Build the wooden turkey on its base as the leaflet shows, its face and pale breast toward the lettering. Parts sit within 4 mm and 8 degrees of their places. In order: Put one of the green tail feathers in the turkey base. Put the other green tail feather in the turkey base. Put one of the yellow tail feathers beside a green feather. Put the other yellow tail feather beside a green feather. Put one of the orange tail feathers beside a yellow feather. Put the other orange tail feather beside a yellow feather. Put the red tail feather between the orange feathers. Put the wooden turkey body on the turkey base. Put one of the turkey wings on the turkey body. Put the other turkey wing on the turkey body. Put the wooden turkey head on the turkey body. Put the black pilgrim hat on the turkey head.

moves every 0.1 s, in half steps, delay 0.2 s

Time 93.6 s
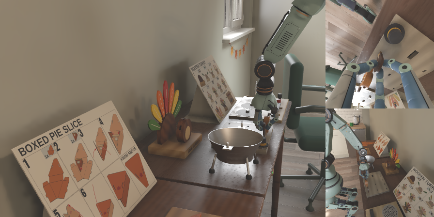C516 R596617587508598519407500537011t500487647i511507647m488507647e631486541

R500482500t500499500i500500499m505497500
R498462501i501500499m505496499
R491442505494502497500m505496499
R482430510484504495500t500506497i493495497m506496496
R466436512475504496500t500516492i482489489m515491488
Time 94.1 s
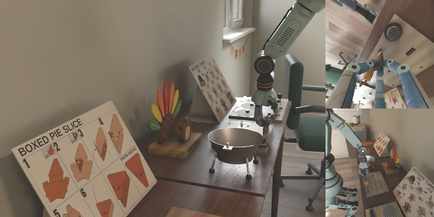C516 R595609587509598518407502538008t500485647i510506646m493504647e635485538

R449446512467504498500t500523487i474485481m523486480
R434454513465504503500t500524486i474485479m524485479
R424458519465502508500t500522486m525485478
R418464525465502510500
R414470531467504514500
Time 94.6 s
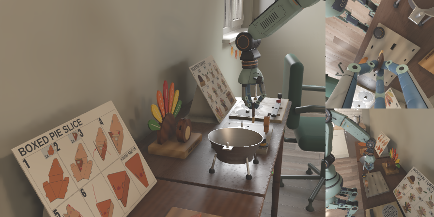C516 R580594590508599489408512539001t500488646i506504645m495504645e629488545

R410476536468504516500t500521487
R409482539468504517500
R410490540469504519500
R415500540469504519500
R418510543469504522500
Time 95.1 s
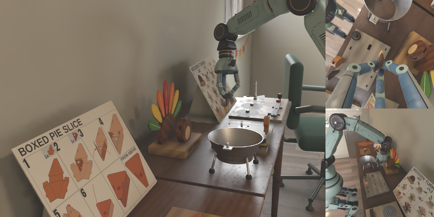C516 R555587599493591460408510538001t500488646i506505645m495504645e614500563

R423518543469504522500
R426526541470504521500
R434536538474504519500
R446544525481502515500
R457546510488502511500
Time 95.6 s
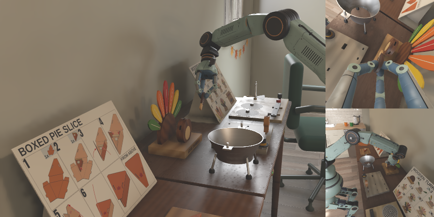C516 R534591609477575438408504539001t500488646i506505645m495504645e602524583

R474536494
R486522487
R494510489
hold
hold
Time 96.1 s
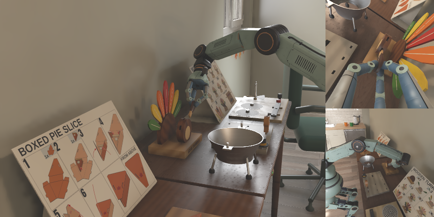C516 R527598609473570434408501539001t500488646i506505645m495504645e598532586

hold
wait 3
R497504495
R496510489
R496512489
R495510491
